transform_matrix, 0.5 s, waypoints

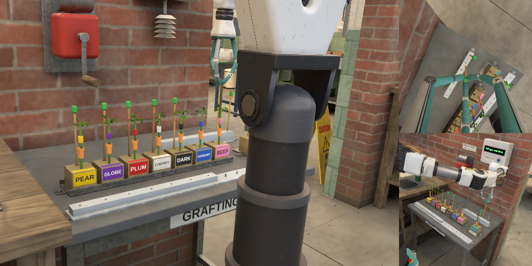R 664 -321 226, 0 0 -100, -99 -12 0, 7, tips 0 -10 199, 8 5 199, -9 5 199. Camera -446 414 401, 83 -49 -27, -50 -86 5
matrix: 0.116 -0.993 0.002 0.664 -0.993 -0.116 0.000 -0.321 0.001 -0.002 -1.000 0.226; gripper: 0.007; thumb: 0.000 -0.010 0.199; index: 0.008 0.005 0.199; middle: -0.009 0.005 0.199

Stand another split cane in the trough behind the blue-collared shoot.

matrix: 0.117 -0.993 -0.001 0.552 -0.993 -0.117 0.000 -0.140 0.000 0.001 -1.000 0.247; gripper: 0.000; thumb: 0.000 -0.003 0.197; index: -0.002 -0.001 0.195; middle: 0.003 -0.001 0.195
